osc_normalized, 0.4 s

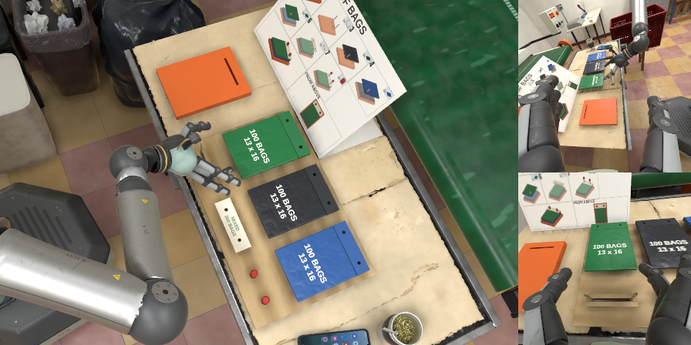R 586 -227 884, 86 -9 -50, -12 -99 -3, 102, tips 0 -60 145, 23 102 129, 0 59 146, -23 102 129. L 566 139 1129, 2 -91 -41, -93 14 -35, 126, tips 0 76 145, 23 -74 147, 0 -74 147, -23 -74 147. Base. Camera 281 -617 2013, 29 24 -93, 82 -56 12

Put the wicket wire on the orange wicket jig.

[0.003, -0.003, -0.054, -0.011, -0.007, -0.002, -0.61, 0.000, 0.000, 0.000, 0.000, 0.000, 0.000, 0.000, 0.000, 0.000, 0.000, 0.000, 0.000, 0.001, 0.002, -0.001, 0.000, 0.000, 0.000, -1.00, 0.000, 0.000, 0.000, 0.000, 0.000, 0.000, 0.000, 0.000, 0.000, 0.000, 0.000, 0.000, 0.000, 0.000, 0.000]
